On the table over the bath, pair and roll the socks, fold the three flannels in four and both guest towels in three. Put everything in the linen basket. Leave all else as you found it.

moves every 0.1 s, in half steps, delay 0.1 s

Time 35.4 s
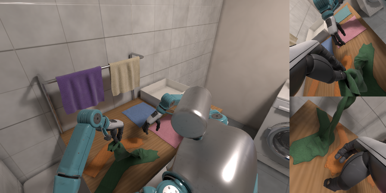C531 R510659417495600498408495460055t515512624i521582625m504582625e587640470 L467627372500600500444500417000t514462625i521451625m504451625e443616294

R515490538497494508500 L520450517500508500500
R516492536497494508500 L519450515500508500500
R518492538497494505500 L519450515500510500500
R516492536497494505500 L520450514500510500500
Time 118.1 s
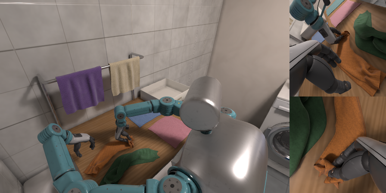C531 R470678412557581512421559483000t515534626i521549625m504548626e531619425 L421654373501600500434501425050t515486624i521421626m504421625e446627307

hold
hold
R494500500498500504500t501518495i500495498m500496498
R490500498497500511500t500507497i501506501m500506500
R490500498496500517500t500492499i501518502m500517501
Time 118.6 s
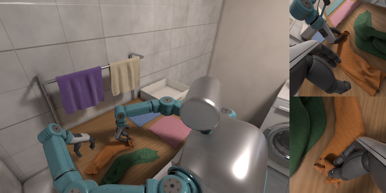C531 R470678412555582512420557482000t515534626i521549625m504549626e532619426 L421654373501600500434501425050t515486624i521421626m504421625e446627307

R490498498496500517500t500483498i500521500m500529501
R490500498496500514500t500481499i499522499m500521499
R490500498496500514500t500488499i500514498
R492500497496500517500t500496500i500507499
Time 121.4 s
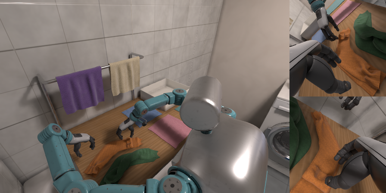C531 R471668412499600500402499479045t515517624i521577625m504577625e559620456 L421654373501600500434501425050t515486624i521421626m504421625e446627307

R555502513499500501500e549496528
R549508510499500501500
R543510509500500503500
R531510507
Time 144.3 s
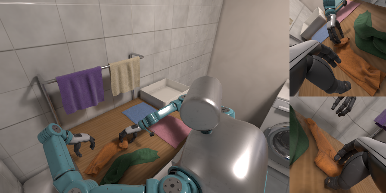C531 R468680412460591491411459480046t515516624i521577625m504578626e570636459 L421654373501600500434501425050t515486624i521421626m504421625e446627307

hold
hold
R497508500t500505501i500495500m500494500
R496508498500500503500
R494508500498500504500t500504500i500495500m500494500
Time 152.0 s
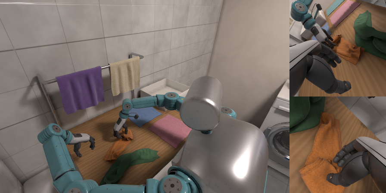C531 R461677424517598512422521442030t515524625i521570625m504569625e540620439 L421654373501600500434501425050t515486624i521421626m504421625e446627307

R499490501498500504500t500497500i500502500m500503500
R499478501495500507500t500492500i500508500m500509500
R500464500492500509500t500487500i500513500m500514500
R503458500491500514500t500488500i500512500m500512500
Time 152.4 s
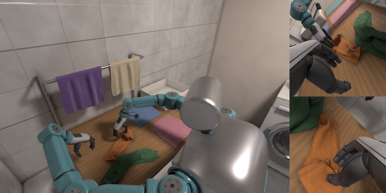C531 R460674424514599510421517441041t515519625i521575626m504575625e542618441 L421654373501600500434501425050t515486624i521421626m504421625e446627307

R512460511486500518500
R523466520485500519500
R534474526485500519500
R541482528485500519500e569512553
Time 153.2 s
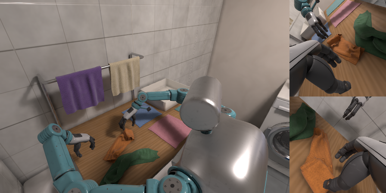C531 R472665432485598489421482442060t515510625i521584626m504584625e569625460 L421654373501600500434501425050t515486624i521421626m504421625e446627307

R523514517491500511500
R515512511494500505500
R507508505497500503500
hold
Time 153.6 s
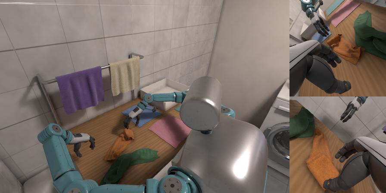C531 R476667435478596484422473443060t515510625i521584626m504584625e575629462 L421654373501600500434501425050t515486624i521421626m504421625e446627307

R500500500
hold
R499500499t500499500i500501500m500501500
R499504493499504501500
R499510487498508504500
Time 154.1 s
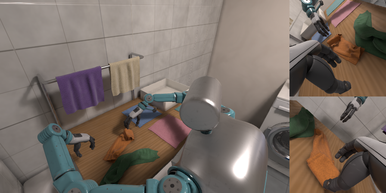C531 R476668435478596483422472443061t515509625i521585626m504585625e575630462 L421654373501600500434501425050t515486624i521421626m504421625e446627307

R500518482497514505500
R500522476494518508500
R498528477494520511500
R497532481495520510500
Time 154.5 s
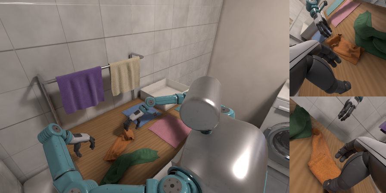C531 R475672431471594483418467453061t515509625i521585626m504585625e579632463 L421654373501600500434501425050t515486624i521421626m504421625e446627307

R496534487497514505500
R495532491
R495526497
R497518500
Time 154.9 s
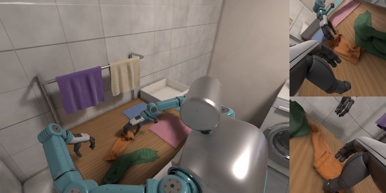C531 R474678428467593484416463461061t515509625i521585626m504585625e579635462 L421654373501600500434501425050t515486624i521421626m504421625e446627307

hold
hold
hold
hold
R497506500500498503500t500504500i500495500m500495500
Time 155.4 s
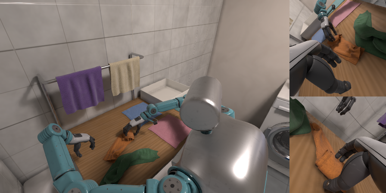C531 R474679428467593484416463461061t515509625i521585626m504585625e579635462 L421654373501600500434501425050t515486624i521421626m504421625e446627307

R497506500498498504500
R496508498497500505500i500495500m500495500
R496508498t500504500i500495500m500495500
R496508498498500504500t500504500i500495500m500495500
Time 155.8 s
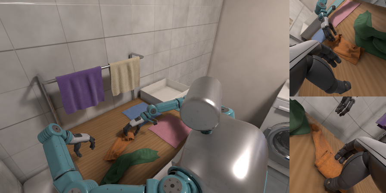C531 R473680428464592483417460461051t515513625i521579626m504579625e579637462 L421654373501600500434501425050t515486624i521421626m504421625e446627307

R495508497498500504500t500504500i500495500m500495500
R495508497498500504500t500504500i500495500m500495500
R497508497498500504500t500504500i500494500m500495500
R497508497496500504500t500504500i500494500m500495500
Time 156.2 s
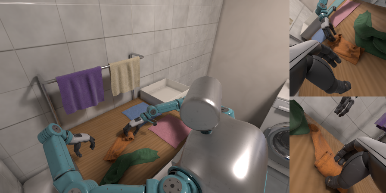C531 R472680428462591482418458461038t515519624i521572626m504572625e579638462 L421654373501600500434501425050t515486624i521421626m504421625e446627307

R496508498496500504500t500504500i500494500m500495500
R495508497498500504500t500504500i500494500m500495500
R496508496498500504500t500503500i500494500m500495500
R496506496498500504500t500503500i500494500m500495500
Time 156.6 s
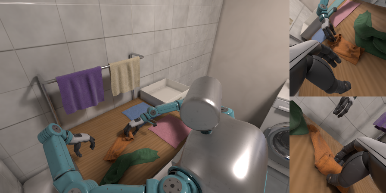C531 R471681427459589480419455462026t515525624i521565626m504566625e579640461 L421654373501600500434501425050t515486624i521421626m504421625e446627307

R495506497498500504500t500503500i500494499m500495500
R495506497498498504500t500503500i500493499m500495500
R496506496498498504500t500503501i500494500m500495500
R497506497498500504500t500503500i500495500m500495500
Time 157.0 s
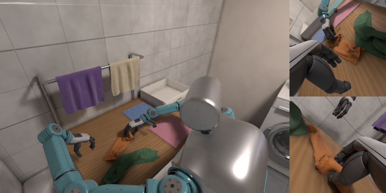C531 R470681427456588479421452462016t515529624i521559626m504560625e579642460 L421654373501600500434501425050t515486624i521421626m504421625e446627307

R496508498t500504500i500494500m500495500
R496508498499500501500t500505500i500493499m500494500
Rt500505500i500492499m500494500
Rt500500499m500493499
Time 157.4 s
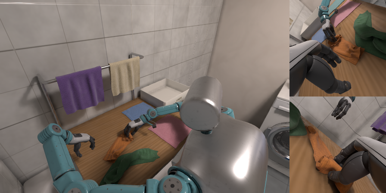C531 R470681426455587479422450463011t515530625i522556627m504556627e579643460 L421654373501600500434501425050t515486624i521421626m504421625e446627307

Ri499497499m500492499
Rt500504499i499494498m500497498
Rt501509499i499492498m501497498
R503508500t501513498i499490497m501496497
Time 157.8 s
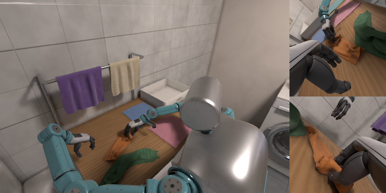C531 R470681426455587479422450463010t515529625i521554627m504554626e579643460 L421654373501600500434501425050t515486624i521421626m504421625e446627307

R504502504503498495500e497486503
R505494509505496490500e493474507
R508484515507494483500i499491497m500495498
R508478517511490479500
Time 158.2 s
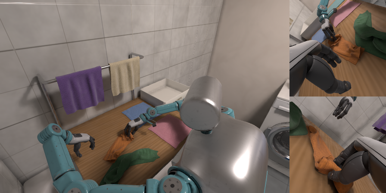C531 R471679428461590480419456460008t515529625i521552626m504553626e578639461 L421654373501600500434501425050t515486624i521421626m504421625e446627307

R509478519514488477500t501513497
R509482519514488477500
R509486519514486477500
R509488519515486478500m500495498
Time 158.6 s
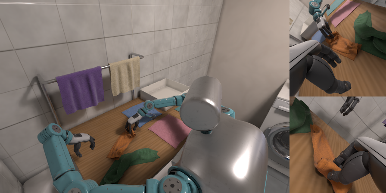C531 R473676432479597487418475449008t515529625i521551626m504553626e573631461 L421654373501600500434501425050t515486624i521421626m504421625e446627307

R506490516515486478500
R505490512517486477500
R501490504517486477500i499492497
R497492500518486478500
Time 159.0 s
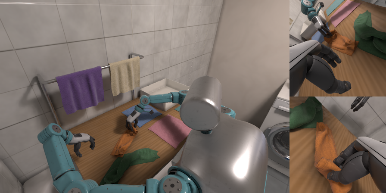C531 R475674435496600497421495438008t515528625i521551626m503551626e565625459 L421654373501600500434501425050t515486624i521421626m504421625e446627307

R495492494518484481500
R492492491518484481500
R489492488518484481500t501515496
R489492485519484483500
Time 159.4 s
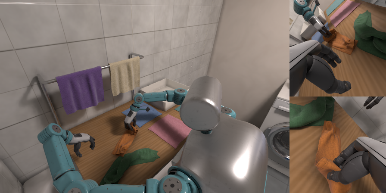C531 R474672434510599511430514430008t516528625i521551626m503551625e555620453 L421654373501600500434501425050t515486624i521421626m504421625e446627307

R488494484519484483500
R487496482519484483500
R485498481519484483500e448476448
R484500479519482483500
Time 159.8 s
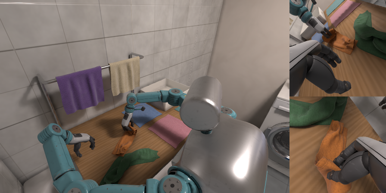C531 R472671431520594526442533426008t516528625i521551626m503551625e544615443 L421654373501600500434501425050t515486624i521421626m504421625e446627307

R484502476518480487500
R484506474518478490500
R483508472516476491500
R480512472515476492500
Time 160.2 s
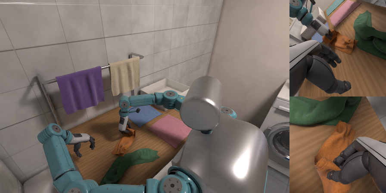C531 R469672426523588541458547423007t516529625i521551626m503551625e535614431 L421654373501600500434501425050t515486624i521421626m504421625e446627307

R482516473509480495500
R486516478503484500500
R491514484499488501500
R493510490499492501500
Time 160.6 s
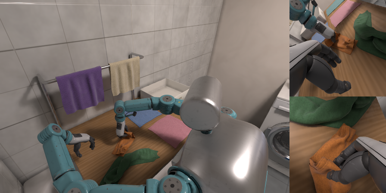C531 R465675422519586547468550420007t516529625i521551626m503551625e531616423 L421654373501600500434501425050t515486624i521421626m504421625e446627307

hold
R499502499
hold
hold
R499500499494500503500t499514497
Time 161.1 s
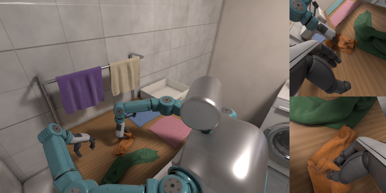C531 R465676421518587547469550419007t516529625i521551626m503551625e530617422 L421654373501600500434501425050t515486624i521421626m504421625e446627307

R499498499488500505500t499509497i500499499m501503499
R499498499486502505500t499500499i501514502m500513501
R499498496486502505500t499494499i500518500m501515500
R499500496486502505500t499491500i500520500m500517500
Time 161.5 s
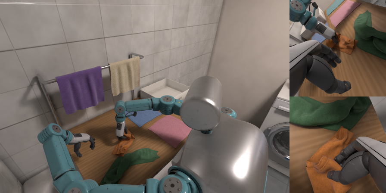C531 R464676420515591538467541415020t516528625i521563627m504562626e532618426 L421654373501600500434501425050t515486624i521421626m504421625e446627307

R499500496486502505500t499493500i500511498m500510500
R497500497486502505500t500497500i500503499m500505500
R497498497487502506500
R499498496487502506500
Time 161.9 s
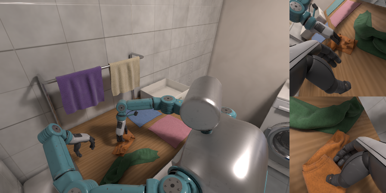C531 R464676419512595528464531412036t515521625i521572626m504572626e534619429 L421654373501600500434501425050t515486624i521421626m504421625e446627307

R499500496486502505500
hold
hold
hold
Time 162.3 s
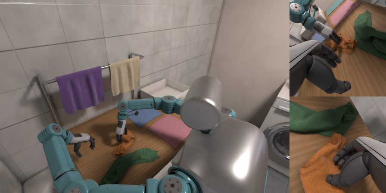C531 R463676418510597522463524410036t515521625i521572626m504572625e535621431 L421654373501600500434501425050t515486624i521421626m504421625e446627307

hold
R501488501496502501500t500496500i500505500m500505500
R500476503491504505500t500490500i500510500m500510500
R500464503485506508500t500486500i500514500m500514500
R501458504478508509500
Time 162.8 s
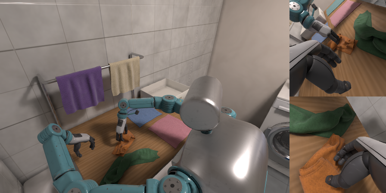C531 R463672418508598518461519410049t515515625i521579626m504579626e537620434 L421654373501600500434501425050t515486624i521421626m504421625e446627307

R508460515477510510500
R513468529475510511500
R518474541475510511500
R520482546477510513500
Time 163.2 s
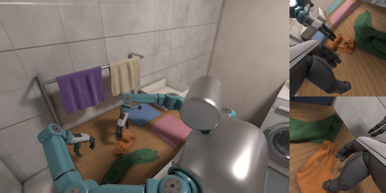C531 R465664422500600500453500412065t515507625i521587626m504587625e544621443 L421654373501600500434501425050t515486624i521421626m504421625e446627307

R523496549477508513500
R523506549477504513500
R519514545481504512500
R516516536484504509500
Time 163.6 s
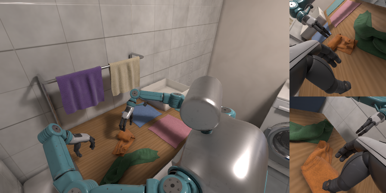C531 R469664432490598484450481416065t515507625i521587626m504587625e553627450 L421654373501600500434501425050t515486624i521421626m504421625e446627307

R513514526488502505500
R509512519493500504500
hold
hold
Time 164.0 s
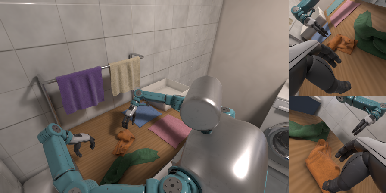C531 R472666436486596476450472418065t515507625i521587626m504587625e555631451 L421654373501600500434501425050t515486624i521421626m504421625e446627307

R500500500
hold
hold
R496502493499502501500
R492502483497504503500
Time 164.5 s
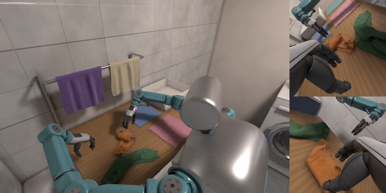C531 R471666436485596476450472418065t515507625i521587626m504587625e555631451 L421654373501600500434501425050t515486624i521421626m504421625e446627307

R490506474496506501500
R486510469494506503500
R485516468494508505500
R486520467494508505500
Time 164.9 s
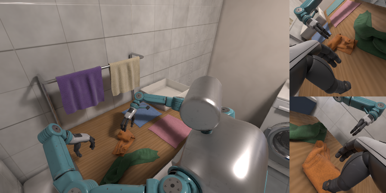C531 R468669430482595473446468422065t515507625i521587626m504587625e556634451 L421654373501600500434501425050t515486624i521421626m504421625e446627307

R489528472493508504500
R488532478491508505500e510524499
R491534487496506504500
R496532493
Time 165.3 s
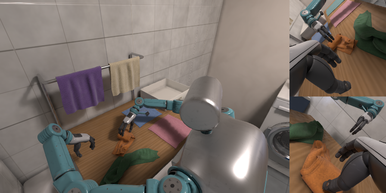C531 R466675425478593470443463427065t515507625i521587626m504587625e558639451 L421654373501600500434501425050t515486624i521421626m504421625e446627307

R499524496
R499518499
R500512500
Rt500499500
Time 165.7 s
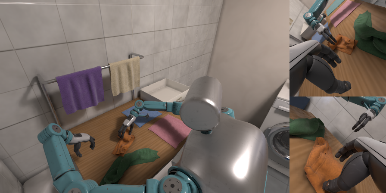C531 R466678424477593471443463426065t515507624i521587626m504587625e557641450 L421654373500600500434501425050t515486624i521421626m504421625e446627307

hold
hold
R500510500497500500500t500502500i500498500m500497500
R500510500496500501500t500505500i500496500m500495500
R499510499i500496500m500495500
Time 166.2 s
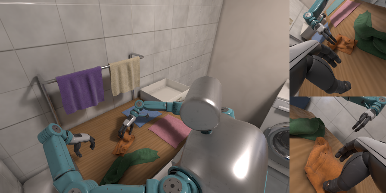C531 R466678425478593470443463427063t515508624i521586626m504585626e557641450 L421654373501600500434501425050t515486624i521421626m504421625e446627307

R500510497497500503500t500505500i500496500m500495500
R500510497496500504500t500504500i500495500m500495500
Rt500504500i500495500m500495500
R499510499t501504501i500495500m500495500
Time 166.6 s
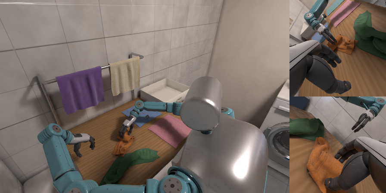C531 R466678424476592469444460427049t515515624i521580626m504579626e558642450 L421654373501600500434501425050t515486624i521421626m504421625e446627307

R499508499497500503500i500495500m500494500
R499508499t500503500i500494500m500494500
R499508499496500501500t500504500i500494500m500494500
R499508499496500501500t500504500i500494500m500494500
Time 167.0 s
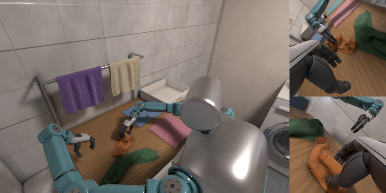C531 R465679424475591467444459428036t515521624i521573626m504572626e558643449 L421654373501600500434501425050t515486624i521421626m504421625e446627307

R500508497497500503500t500503500i500494500m500494500
R500508497497500503500t500503500i500494500m500494500
Rt500503500i500494499m500494499
R499508499497500500500i500494500m500494500
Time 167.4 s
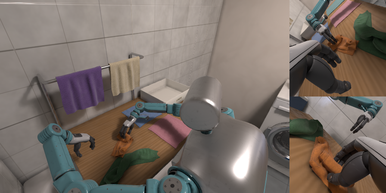C531 R465679424473590465445456429024t515527624i521566626m504565626e558644449 L421654373501600500434501425050t515486624i521421626m504421625e446627307

R499508499497500503500t500503501i500494500m500494500
R499506499497500503500i500495500m500494500
Rt500503500i500493499m500493499
R499508499497500500500t500505500i500494500m500493499
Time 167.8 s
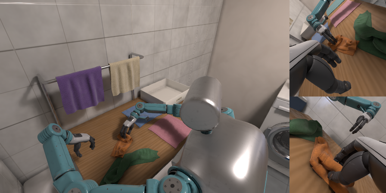C531 R465679423472589464445454430014t515530625i521560626m504559626e558645449 L421654373501600500434501425050t515486624i521421626m504421625e446627307

Rt500506500i500494500m500493499
R501508499499500501500i500493500m500493499
Rt500503500i500492499m500495499
Rt500502499i500490497m500498498
